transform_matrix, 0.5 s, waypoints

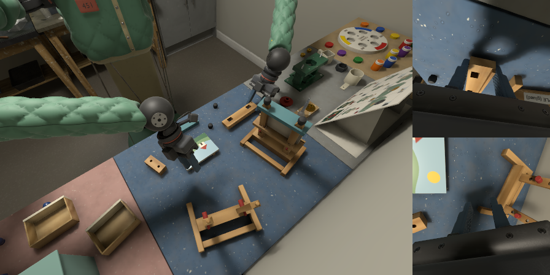R 764 105 126, 40 21 -89, 72 53 45, 34. L 544 469 26, 13 -44 -89, 96 28 0, 44. Camera 1037 70 691, -52 17 -83, 38 92 -4
right matrix: -0.572 0.716 0.400 0.764 0.818 0.534 0.215 0.105 -0.060 0.450 -0.891 0.126; gripper: 0.034
left matrix: -0.246 0.961 0.128 0.544 0.856 0.277 -0.436 0.469 -0.454 0.002 -0.891 0.026; gripper: 0.044

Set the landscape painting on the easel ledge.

right matrix: -0.469 0.829 0.306 0.729 0.882 0.420 0.214 0.119 0.048 0.370 -0.928 0.105; gripper: 0.074
left matrix: -0.081 0.985 0.155 0.537 0.916 0.135 -0.378 0.447 -0.394 0.112 -0.913 0.082; gripper: 0.034
